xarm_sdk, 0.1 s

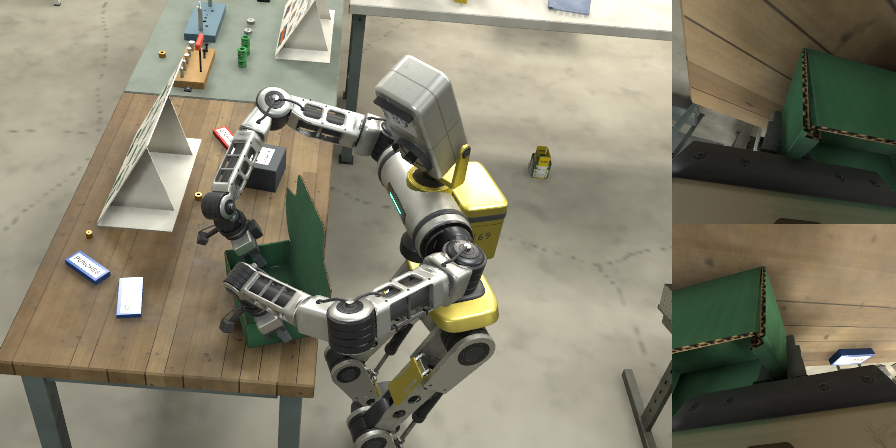R 390 -119 893, -47 -2 -88, 4 -100 0, 9. L 381 116 883, -45 -2 -89, 4 -100 0, 9. Base. Camera 671 1251 2199, -25 -72 -65, -96 26 7
right.set_servo_cartesian([389.7, -118.7, 893.1, -180.0, 28.0, 2.3])
right.set_gripper_position(70)
left.set_servo_cartesian([381.3, 116.5, 882.6, 179.7, 26.9, 1.9])
left.set_gripper_position(70)
base.move(0.0, 0.0, 0.0)

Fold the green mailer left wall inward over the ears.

right.set_servo_cartesian([389.7, -118.7, 882.6, -180.0, 28.0, 2.3])
right.set_gripper_position(47)
left.set_servo_cartesian([381.0, 116.6, 882.3, 179.6, 28.1, 1.9])
left.set_gripper_position(51)
base.move(-0.2, 0.0, 0.0)
